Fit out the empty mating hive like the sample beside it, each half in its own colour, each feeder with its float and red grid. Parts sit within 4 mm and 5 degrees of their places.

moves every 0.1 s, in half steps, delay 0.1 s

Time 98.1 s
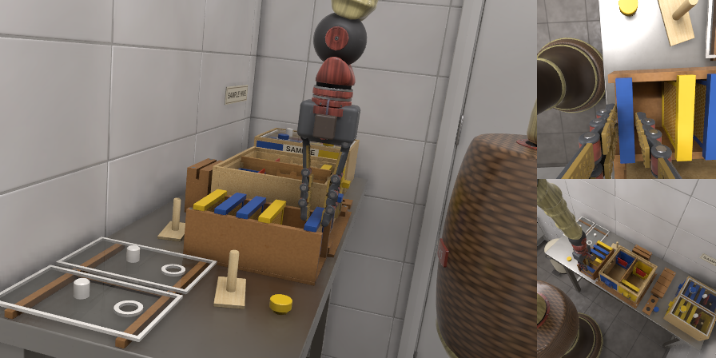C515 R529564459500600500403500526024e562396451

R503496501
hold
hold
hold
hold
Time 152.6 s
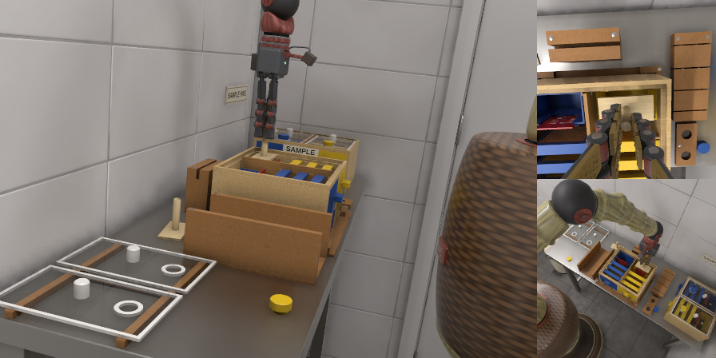C515 R505544542499600500526500596012e563404489

hold
hold
R501512502500504500500
R499530503
R501554502
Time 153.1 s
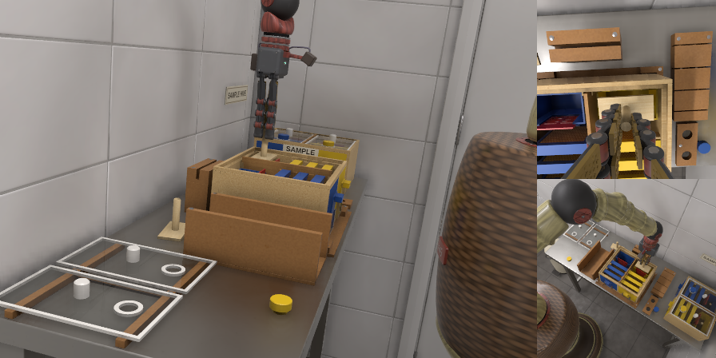C515 R505545542499600500527500596012e563405489

R502568499
R502576496
R502570496503502501500
R503554498
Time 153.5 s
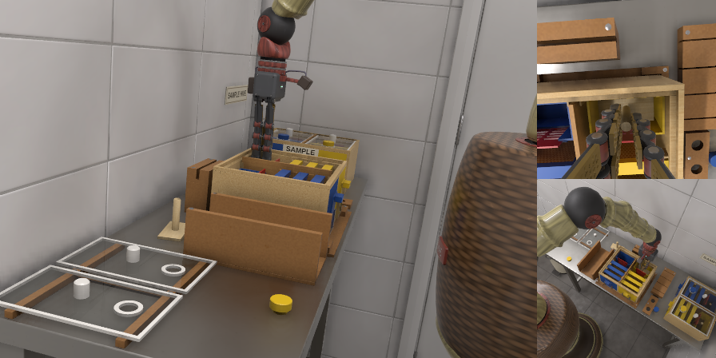C515 R504561543500600500528500596012e557416495

R503536498
R503514498
Re485506510
hold
